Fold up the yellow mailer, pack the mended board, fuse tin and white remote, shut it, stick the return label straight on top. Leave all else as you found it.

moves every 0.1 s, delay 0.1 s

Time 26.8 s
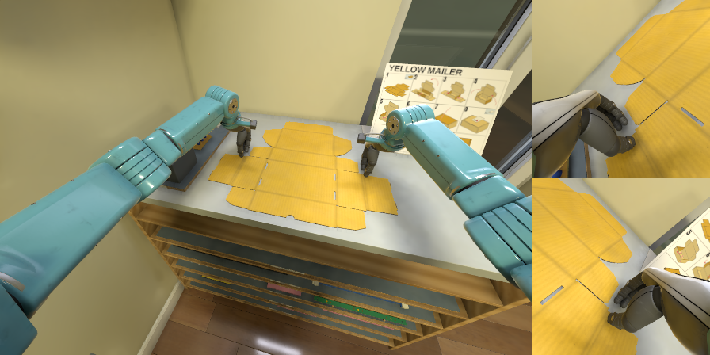C543 R581606371497599488523513596020t515529625i521563625m504565625e584559282 L481606396497599487477487404022t515472624i521435625m504435625e444559315 E514543

R499502495i501506501 L500503496i500497501
R498500490m499501500 L499502491
R496500483 L497501487
R495501478 L495502484
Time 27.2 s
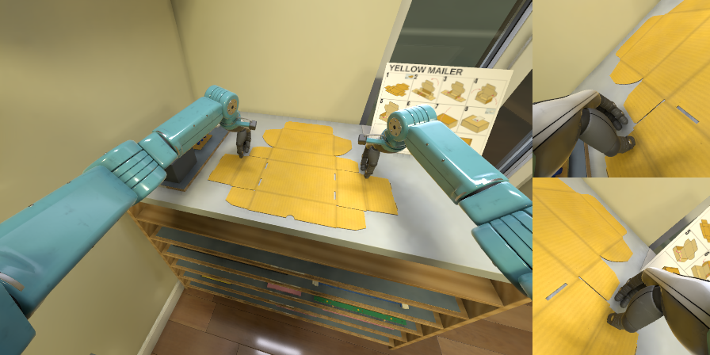C543 R580606369497599488523513596024t515528625i522569626m504566625e587561280 L481606394497599487477487404024t515472624i521432626m504434625e442561314 E514543

R494501476e523512485 L494502482
R494501475i499499500m501500500 L494502480i500501500
R494501474i499498500m501499500 L494502479e477507494
R494501476 L495502479i500502500
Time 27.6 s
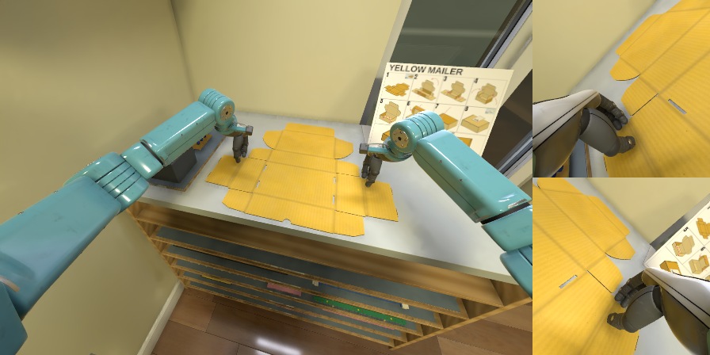C543 R578606358497599488523513596024t515528625i521569626m504566625e596566274 L479606386497599487477487404024t515472624i521432626m504434625e432565312 E514543

R496501491i500497499 L495502479
R498501507 L495502482i500502499
R503501510 L500502494
R509500505 L506502506i500502499
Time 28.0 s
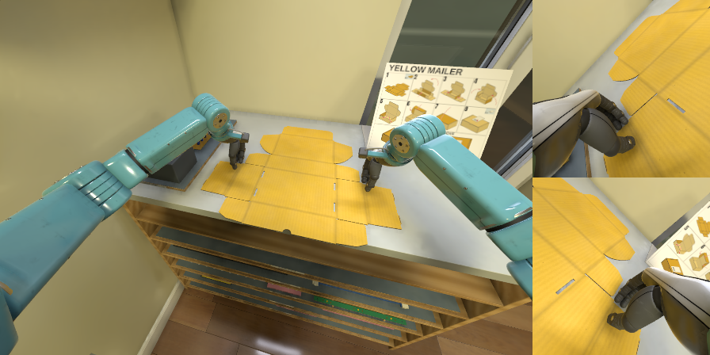C543 R576606356497599487523513596022t515528625i521565625m504566625e599568271 L477606379496599487477487404023t515472624i521434626m504434625e424568309 E514543

R513500501 L512501507
R514500499 L514500504
R513500498 L513500501
R511500498 L513500499i501498501
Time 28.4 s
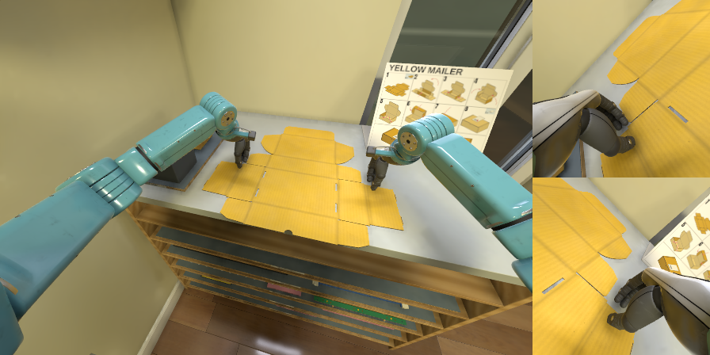C543 R582606357497599487524514596022t515528625i521565625m504566625e600568271 L482606381496599486477486404022t515472624i521436625m504434625e429567310 E514543

R504500500 L513500498
R496500502 L512501498
R492500503 L511501498
R492500502 L510500497i500498500
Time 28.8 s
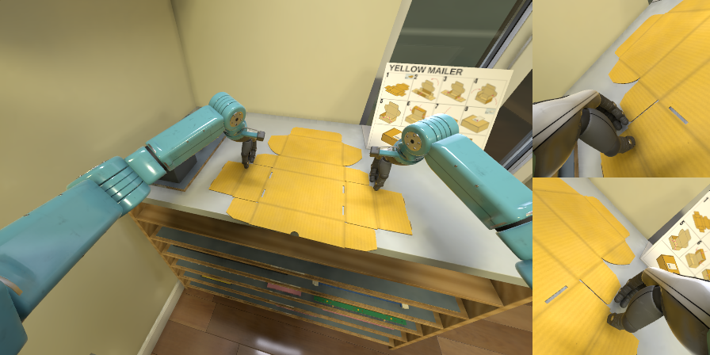C543 R583606357497599487524514596022t515528625i521565625m504566625e600567271 L487606380496599487477486404023t515472624i522435625m504434625e433567311 E514543

R492495502500500501500 L511496497500501499500
R491490502500499502500i501501501 L511491497500501497500
R489487502502499505500 L512487497499501494500
R487486503503499509500i502501501 L513486496498501490500i502499501
